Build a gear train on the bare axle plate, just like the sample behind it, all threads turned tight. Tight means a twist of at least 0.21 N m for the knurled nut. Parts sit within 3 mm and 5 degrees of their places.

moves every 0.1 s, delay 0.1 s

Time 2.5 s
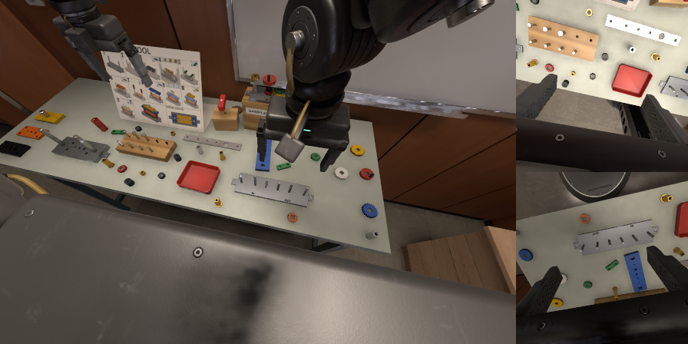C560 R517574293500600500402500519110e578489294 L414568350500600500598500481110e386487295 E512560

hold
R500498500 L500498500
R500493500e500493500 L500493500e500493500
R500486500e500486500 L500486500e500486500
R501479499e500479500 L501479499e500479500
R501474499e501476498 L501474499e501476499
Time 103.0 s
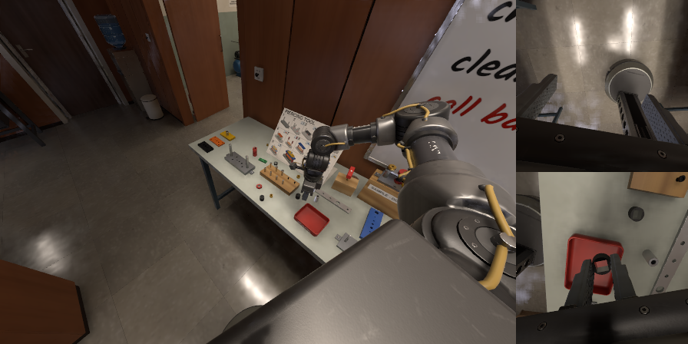C546 R552660359500600499538501593022e602560342 L357575264500600500588500548110e370493203 E472546

B451503427
B452503426
B454503431
B458503436
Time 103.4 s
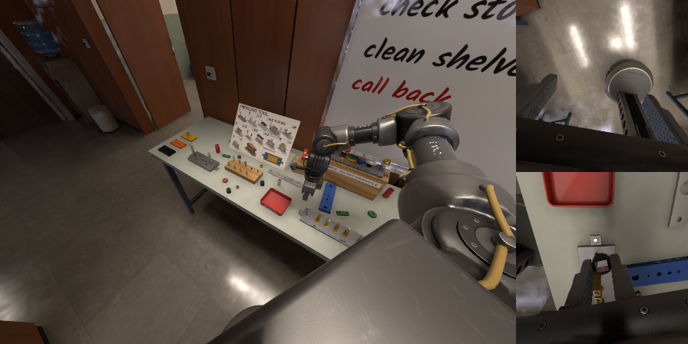C546 R551660360499600500538501593022e601560343 L356574265500600500588500548110e369493204 E472546

B465502447
B474501461
L497501501 B483501476
R496500502 L495502501 B493500490
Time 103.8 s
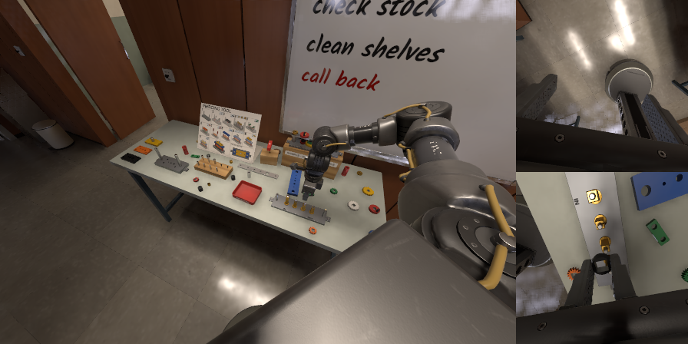C546 R551660360499600500538500593022e601560344 L356574265500600500588500548110e368493205 E472546

R495500502 L495503501
hold
hold
hold
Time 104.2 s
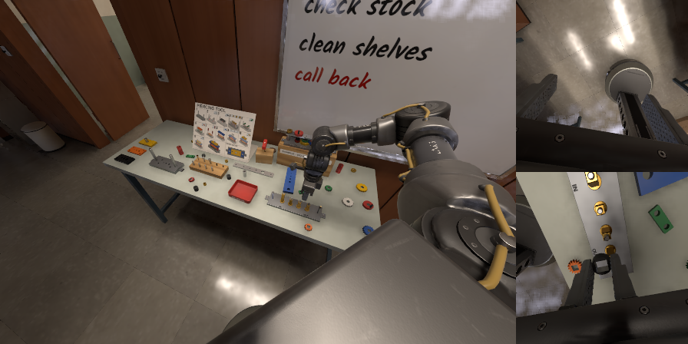C546 R551660360500600500538500593022e602560343 L356574264500600500588500548110e370493203 E472546

hold
hold
L499500500
hold
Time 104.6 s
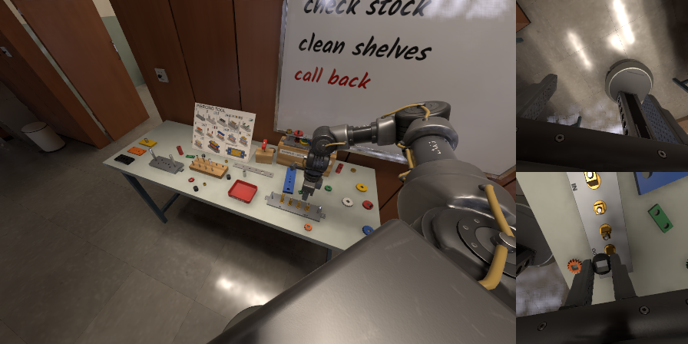C546 R551660360499600500538500593022e601560344 L356574265500600500588500548110e369493204 E472546

hold
hold
R502503504
R503506508
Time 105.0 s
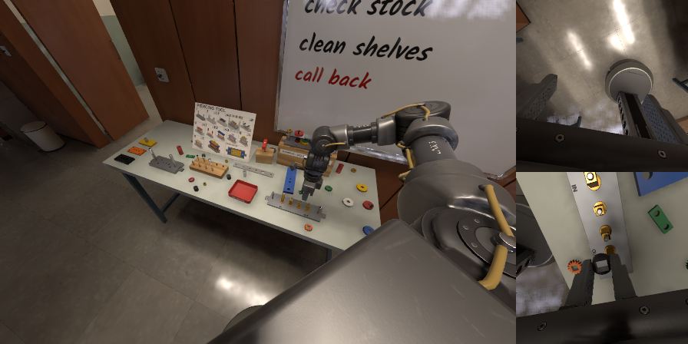C546 R551660360500600500538501593022e602560343 L356574264500600500588500548110e369493203 E472546

R503509507500499500500
R501510503
R500508500
hold
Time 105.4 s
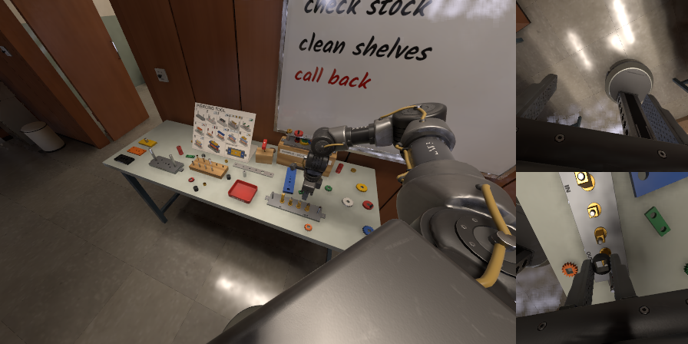C546 R552663362500600499537501593022e600561343 L356574264500600500588500548110e369493203 E472546

R500500500
hold
hold
R494506503500499500500
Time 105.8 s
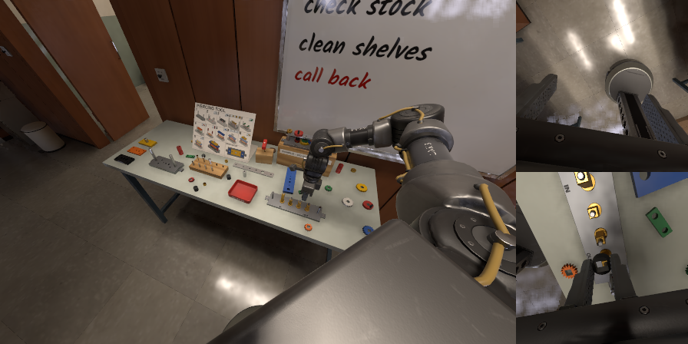C546 R552664362500600500537500593022e600562344 L356574265500600500588500548110e369493204 E472546

R489513504
R490517503
R496517502501499500500
R500516500
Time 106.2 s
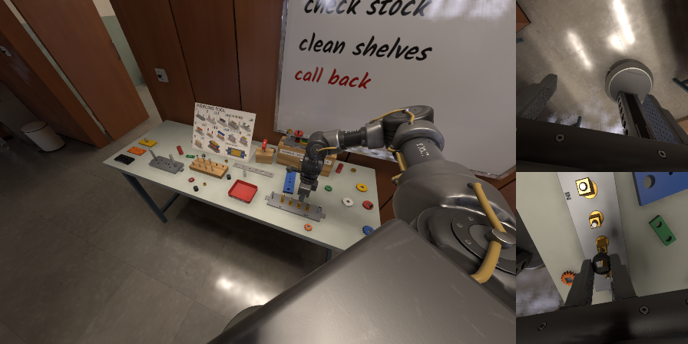C546 R549668363500600499536501593022e596564345 L356574264500600500588500548110e369493203 E472546

R501515499
R501511499500500500500
R500508500
R499506501
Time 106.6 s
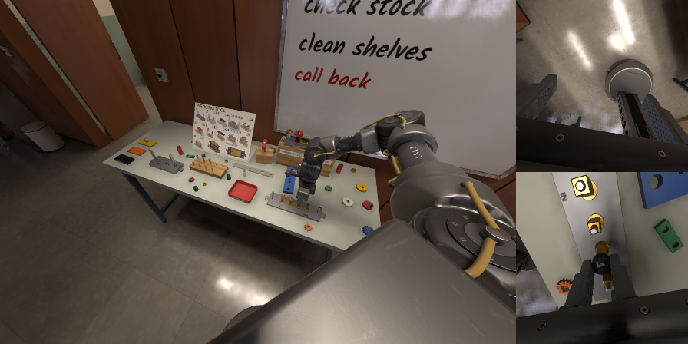C546 R549674363500600500535500594022e594568346 L356574265500600500588500548110e369493204 E472546

R499505500
hold
hold
hold
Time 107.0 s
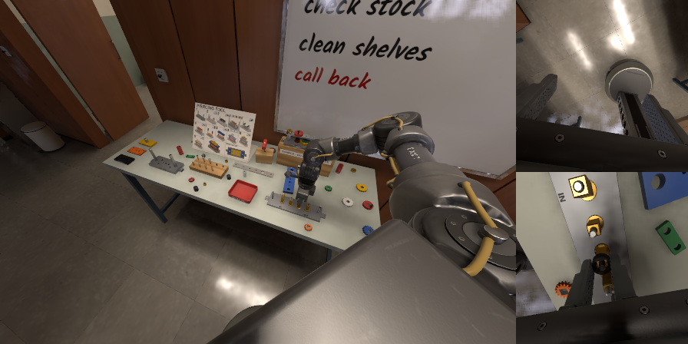C546 R549675364500600500535500594022e594568346 L356574265500600500588500548110e369493204 E472546

R500502500
hold
R500501500
R500499500
hold
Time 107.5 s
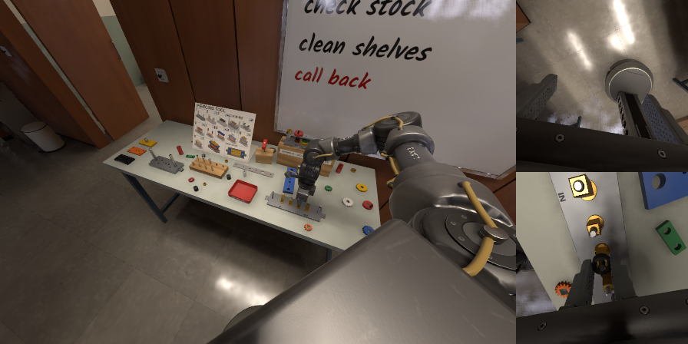C546 R549675363500600500535500594022e594568346 L356574265500600500588500548110e369493204 E472546

R500501500
R501502499
hold
R500502500
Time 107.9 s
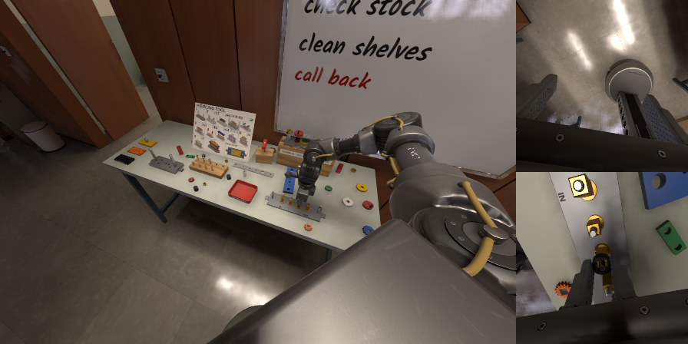C546 R549676363500600500535500594022e594568346 L356574265500600500588500548110e369493204 E472546

hold
hold
R500506500
R500513500
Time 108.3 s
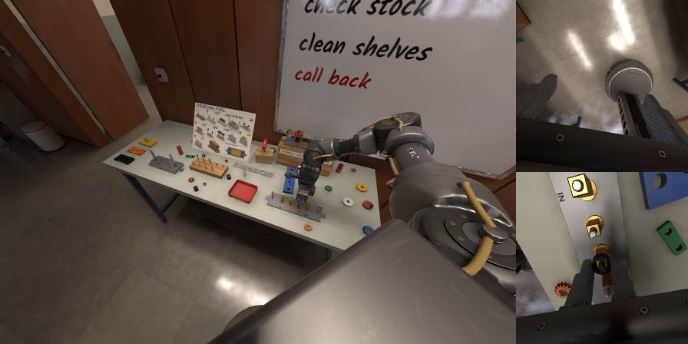C546 R549677363500600500535500594022e594569346 L356574265500600500588500548110e369493203 E472546

R500517500
R500516500
R500513500
R500508500
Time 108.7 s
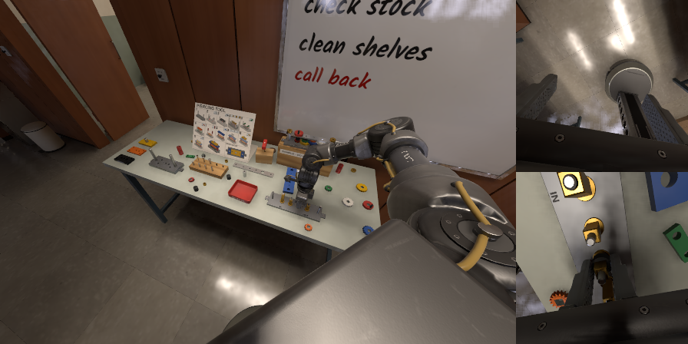C546 R549683363500600500535500594022e592572346 L356574264500600500588500548110e369493203 E472546

R500504500
R500501500
hold
hold
R500500500500500500511
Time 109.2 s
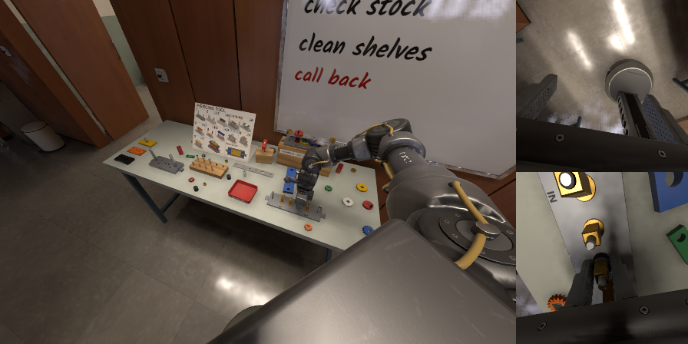C546 R549684363500600500535500594022e592574346 L356574265500600500588500548110e369493204 E472546

hold
hold
hold
R500498500
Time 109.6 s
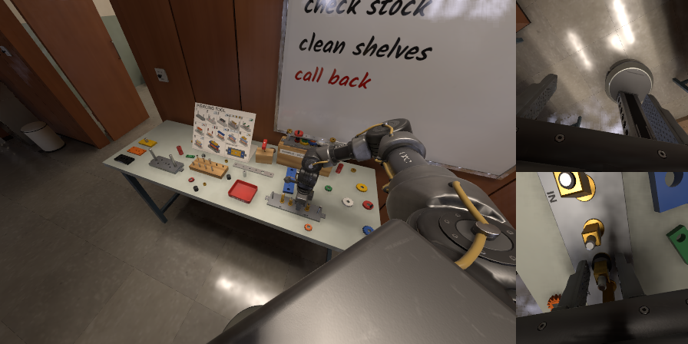C546 R549684363500600500535500594033e592574346 L356574264500600500588500548110e369493203 E472546

R500489500
R500476500
R500461500e509476500
R499452501500503500504
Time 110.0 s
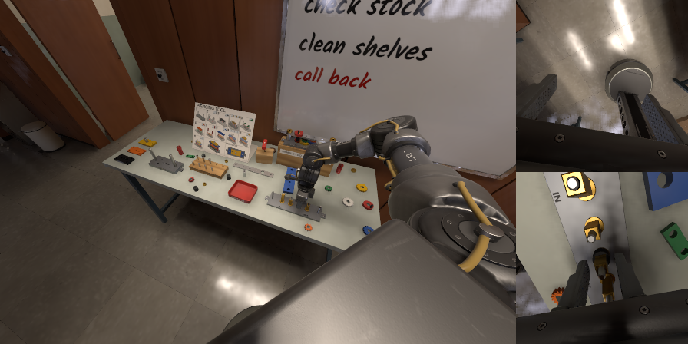C546 R549678363500600500535500594033e593571346 L356574264500600500588500548110e369493203 E472546

R496455509500514500500
R492466516499525500500
R491481519499527500500
R492493515499522500500
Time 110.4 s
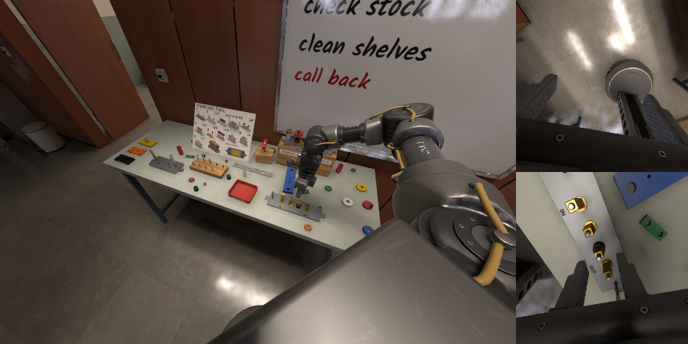C546 R546661369499600500559500581037e595562347 L356574265500600500588500548110e369493204 E472546

R496500509500513499500
R498500503
R500500500500501500500
hold
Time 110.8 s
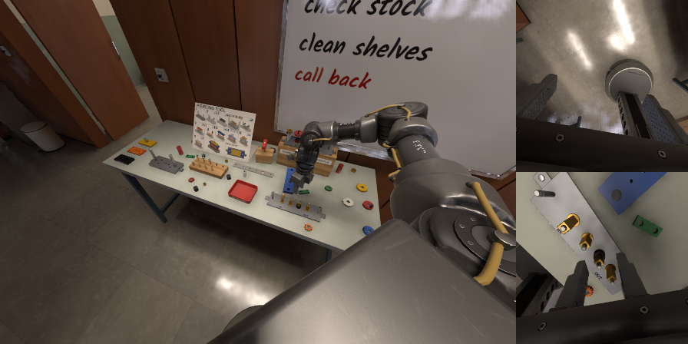C546 R545661370500600500568500574037e593562347 L356574264500600500588500548110e369493203 E472546

hold
B503500504
B513500514
B528501530
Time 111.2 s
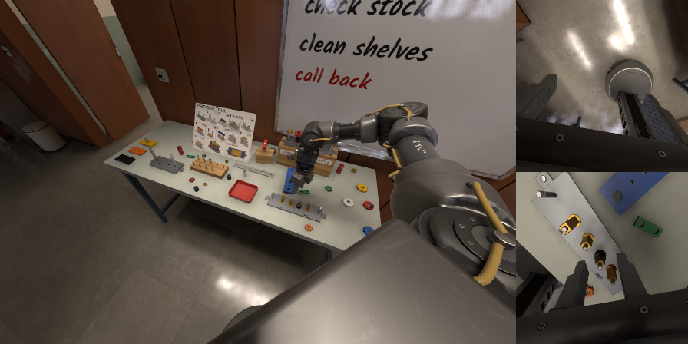C546 R545661371500600500568500574037e593562347 L356574265500600500588500548110e369493204 E472546

L496502502 B542502545
R494502504 B552503556
B559503562
R496500501 B562504565
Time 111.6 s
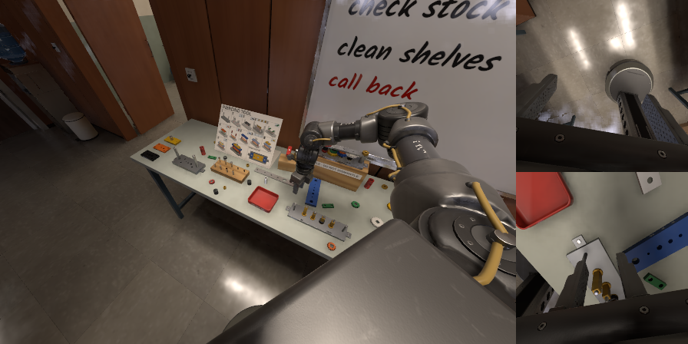C546 R545661371499600500568500574037e597562342 L356574264500600500588500548110e370493204 E472546

L499500498 B560503564
R500498498 B554503558
B544502547
B532501535
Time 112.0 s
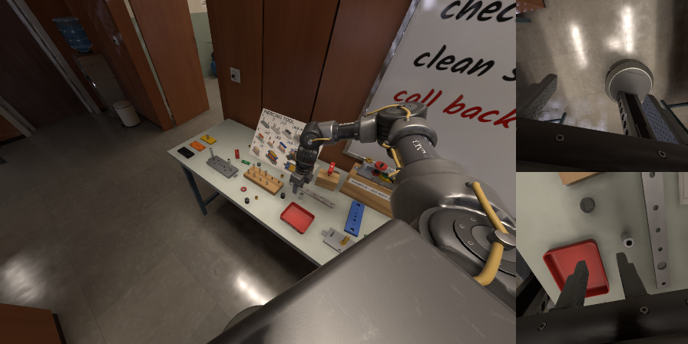C546 R545661370500600500568500574037e597562343 L356575264500600500588500548110e371493203 E472546

R503499497 L503498498 B518501518
R504499497
R506498496 L506497497
hold
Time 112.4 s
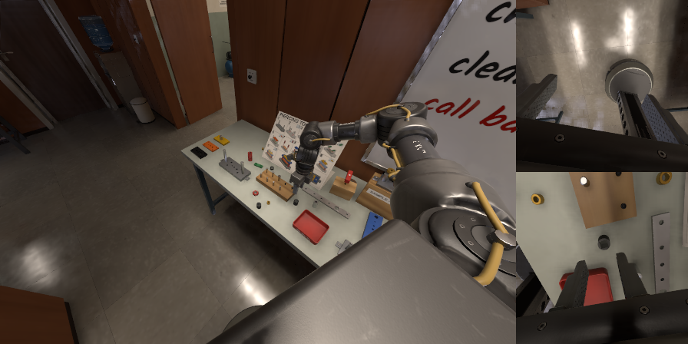C546 R545661370500600500568500574037e593562347 L356575264500600500588500548110e370493203 E472546

hold
hold
R498502502
R504509502500501500500
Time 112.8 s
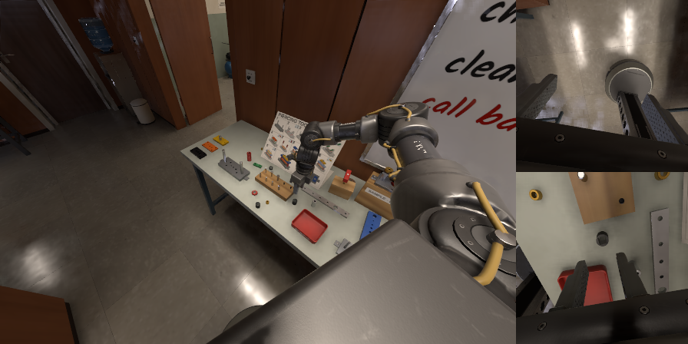C546 R545661370500600500568500574037e593562347 L356574264500600500588500548110e369493203 E472546

R509518502
R508523501500501500500
R504523501
R500515500
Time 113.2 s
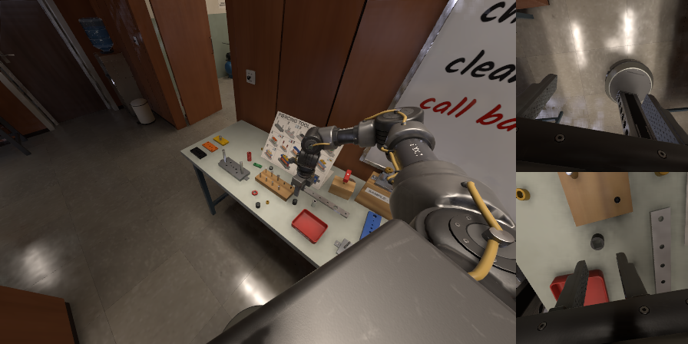C546 R547668371500600500569500573037e592565347 L356574265500600500588500548110e369493204 E472546

hold
hold
hold
hold
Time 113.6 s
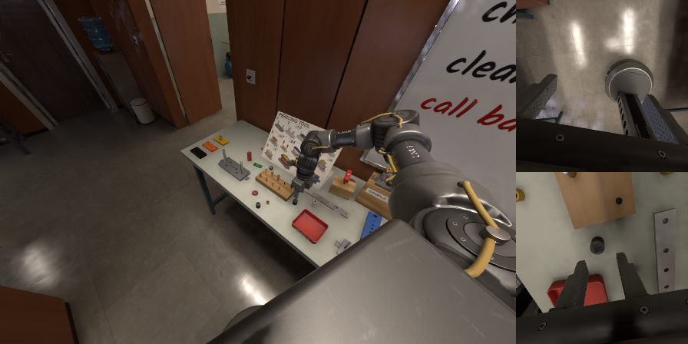C546 R548671371500600500569500573037e592567347 L356575264500600500588500548110e369493203 E472546

hold
R497510500500497500500
R494519499500493500500
R494527498500493500500
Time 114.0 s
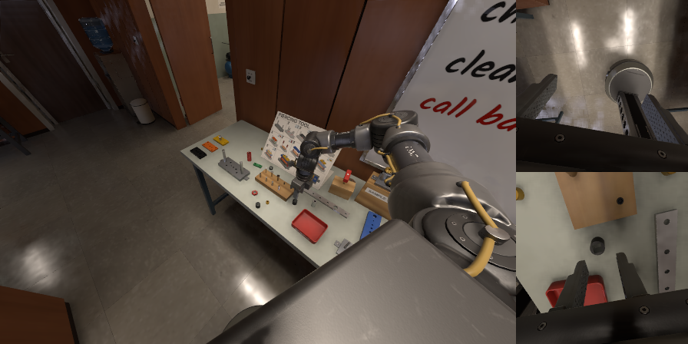C546 R547673371500600500567500575037e591568347 L356574264500600500588500548110e369493204 E472546

R497527499501495500500
R499524499501497500500
R500519500
R500515500
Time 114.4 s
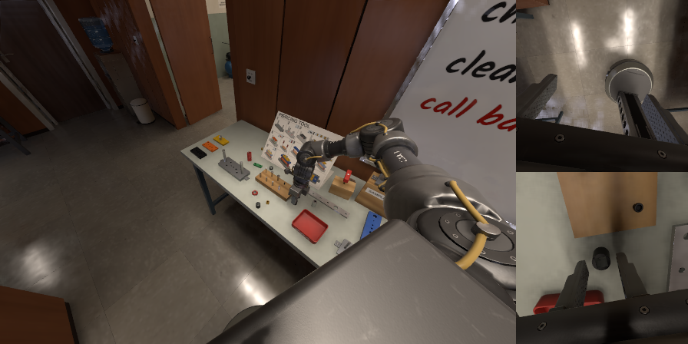C546 R546683371500600500562500579037e587574348 L356574264500600500588500548110e369493203 E472546

R500511500
R500506499
hold
hold
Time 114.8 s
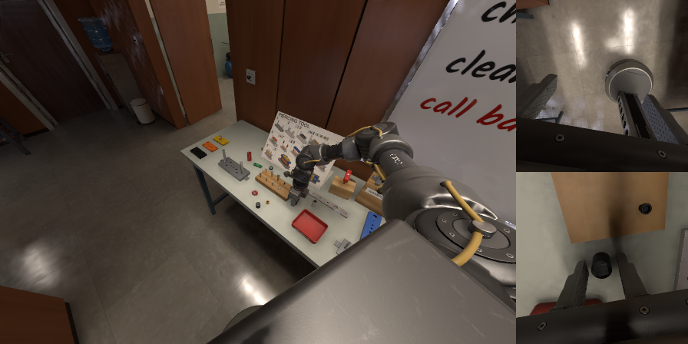C546 R546687370500600500562500579037e586577347 L356574264500600500588500548110e369493203 E472546

R500500500500500500476
hold
hold
hold
R500498500
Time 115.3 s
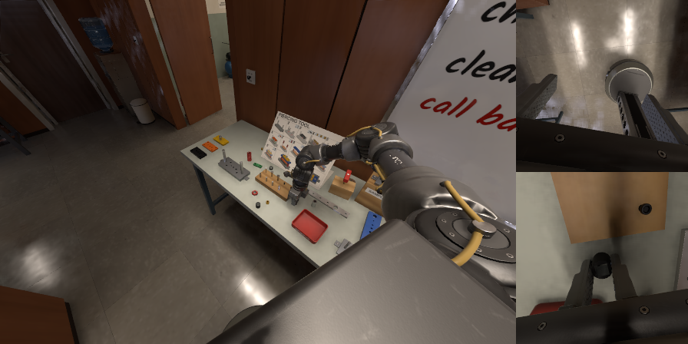C546 R546687371500600500562500579023e586577348 L356574264500600500588500548110e369493203 E472546

R500487500
R500473500
R500458500
R502448497499499500500e516468499
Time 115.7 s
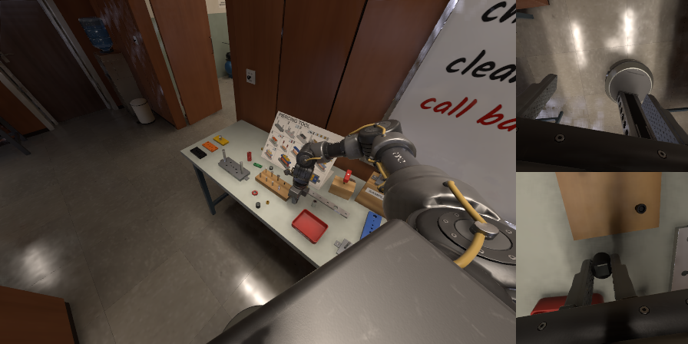C546 R545682371500600501562500579023e588574347 L356574264500600500588500548110e369493203 E472546

R509446490499495500500e523466495
R518452481499490499500
R529470470500484499500
R535486465499481500500
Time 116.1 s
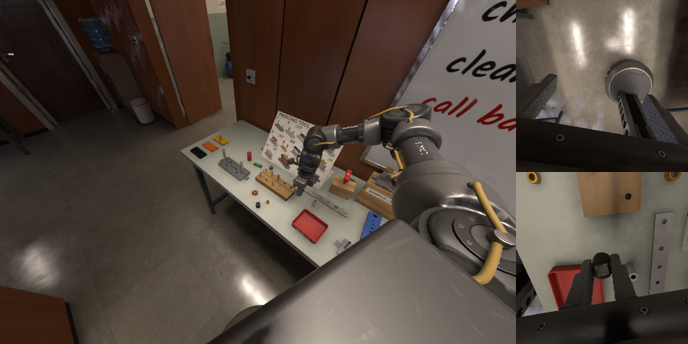C546 R550660366500600501554499584023e601560344 L356574264500600500588500548110e370492203 E472546

R532498468499483500500
R523500477499488500500
R511501487
R503500495500498500500
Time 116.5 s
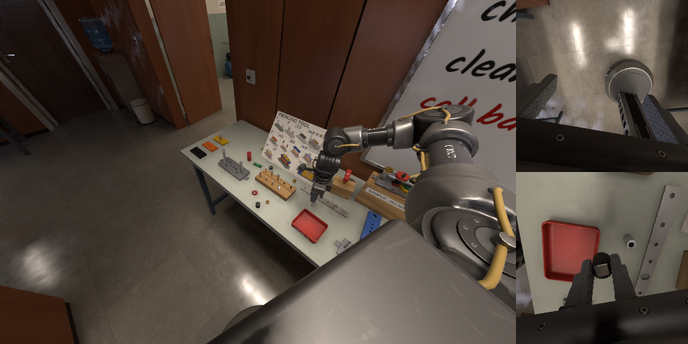C546 R560658356500600500537500593023e610559338 L356574265500600500588500548110e369493204 E472546

hold
hold
hold
R501500500 B497500496
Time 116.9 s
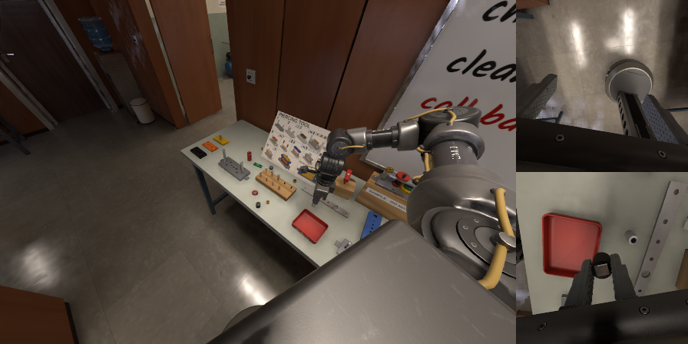C546 R562658354500600500535500594023e612559336 L356574264500600500588500548110e370493203 E472546

B487500484
B473501468
R504499497 L504498498 B460501457
B450501450
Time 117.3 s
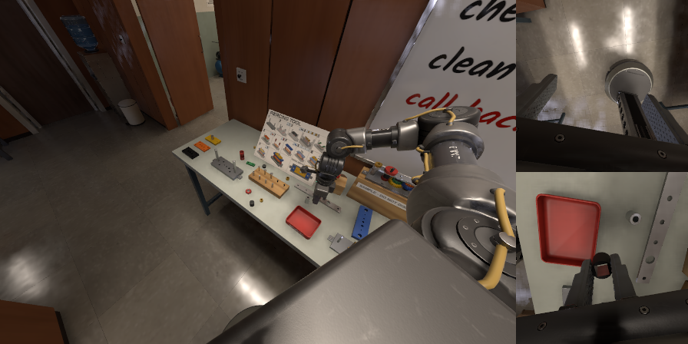C546 R562658354500600500535500594023e614559335 L357575264501600500588500548110e371492202 E472546

L505496495 B444502440
R502498497 B443502435
L498501500 B445502437
B452501445
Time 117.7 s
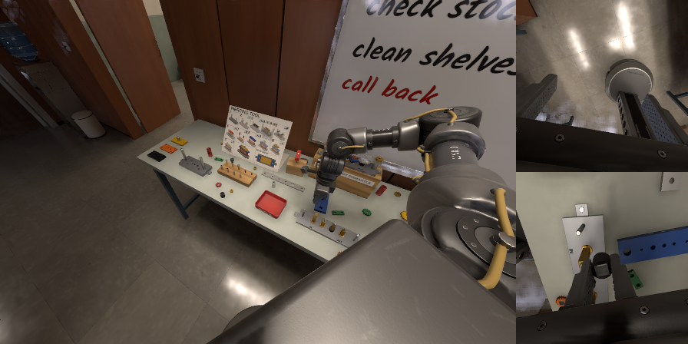C546 R562658355499600500535500594023e611559337 L356573265500600500588500548110e368493204 E472546

R497500501 B463501456
B475500470
R497501502499500499500 L497502502 B489499487
R495501503 L495502502
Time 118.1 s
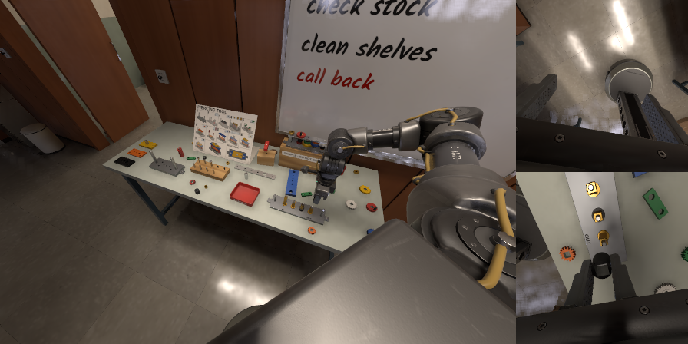C546 R562658355499600501535500594023e611560337 L356573265500600500588500548110e368493205 E472546

L494503502
hold
hold
hold
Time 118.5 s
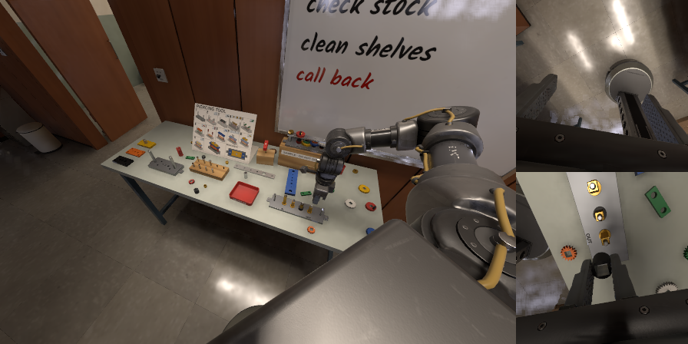C546 R562658354501600500535500594023e612559336 L357574264500600500588500548110e370492203 E472546

hold
hold
hold
hold
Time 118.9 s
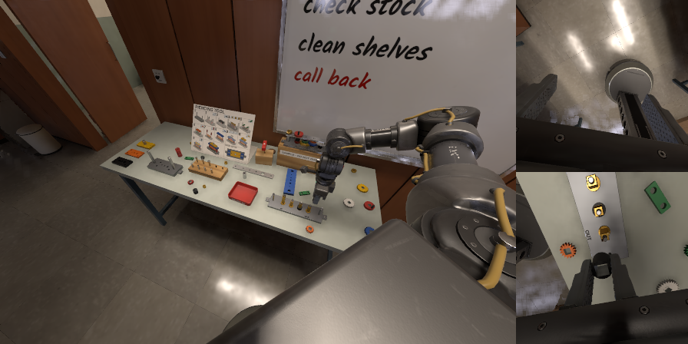C546 R561658355500600500535500594023e611559337 L356574264500600500588500548110e369493204 E472546

hold
R504503502500499500500 B500500500
R507506505501498501500
R506510504
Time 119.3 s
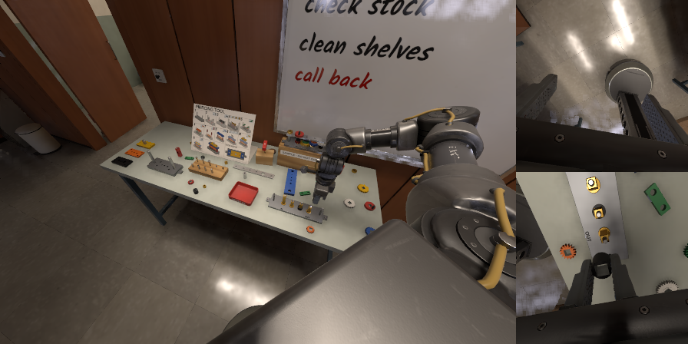C546 R562659355500600500535500594023e611560337 L356574264500600500588500548110e369493203 E472546

R502510502
R500507500
hold
hold
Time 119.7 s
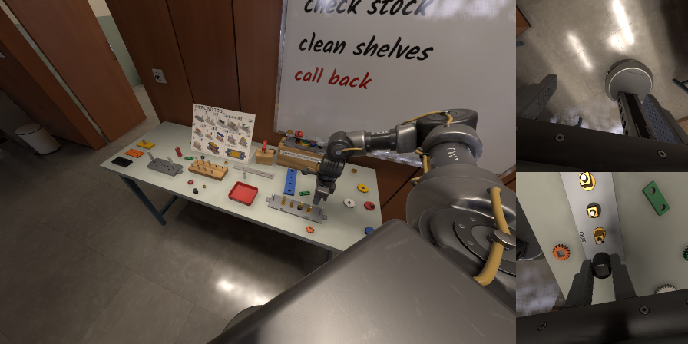C546 R563662356500600500534500594023e612561336 L356574264500600500588500548110e369493203 E472546

hold
R500500500
R497504501
R491510503
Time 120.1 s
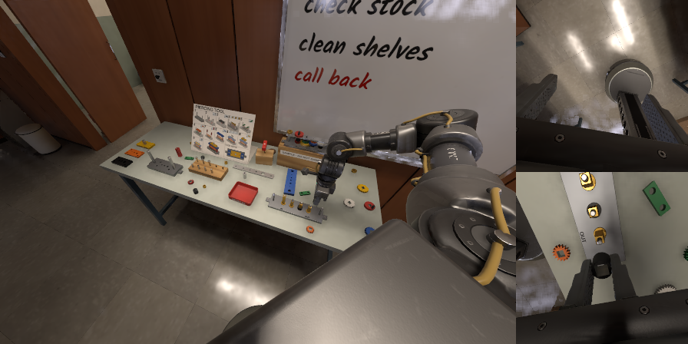C546 R563662356499600501534500594023e612561336 L356574264500600500588500548110e369493204 E472546

R489515504500501499500
R493517503
R497516501
R500516500
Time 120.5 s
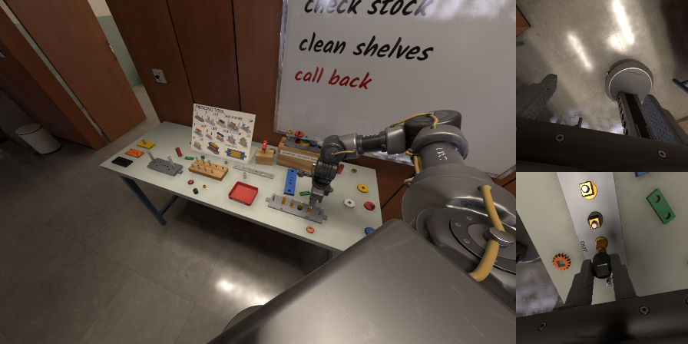C546 R560667357500600500534500594023e607564339 L356574264500600500588500548110e369493203 E472546

R501513500
R501510500
R500506500
R499505500
